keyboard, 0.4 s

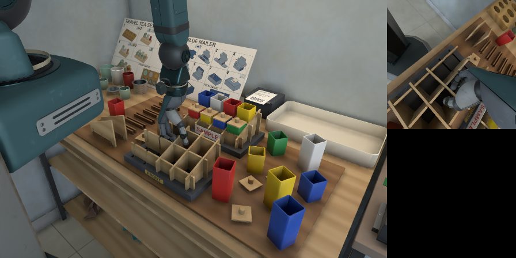R -29 414 628, 47 80 -37, -63 60 49, 11, tips 15 38 124, 23 63 101, 3 66 107. Base. Camera 498, 0 51 86, 100 0 0

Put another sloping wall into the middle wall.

> a11 r38 w6 e4
